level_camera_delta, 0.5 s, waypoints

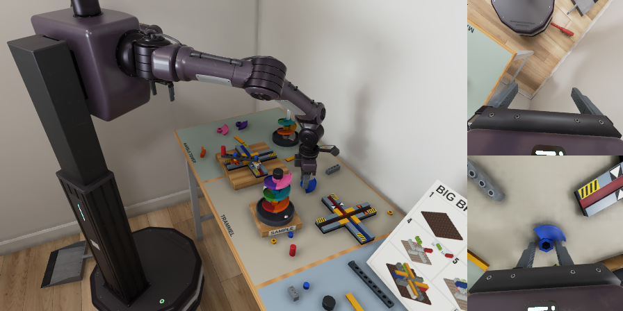R 246 776 889, 0 100 0, -7 0 -100, 40. L -353 666 1404, 0 100 0, -81 0 58, 110. Base. Camera 797, -1 59 81, 100 2 0

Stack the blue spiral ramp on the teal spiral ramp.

R500500500500500501482 L500500500 B500500500
